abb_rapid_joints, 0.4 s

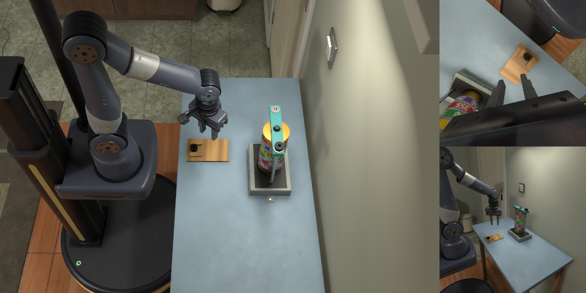R joints -8 8 113 0 59 -46, 353 42 145, 1 0 -100, -80 59 0, 35. Torso joints 428. Base. Camera 390 -737 1284, 0 54 -84, 100 1 1
MoveAbsJ [-8.1,8.1,112.9,0.1,58.5,-45.6], vmax, fine, tool0;
g_MoveTo 35.5;
Set_torso [427.8];
Set_base [0.0,0.0,0.0];

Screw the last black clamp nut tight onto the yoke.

MoveAbsJ [-11.6,8.6,119.6,0.0,51.6,-59.7], vmax, fine, tool0;
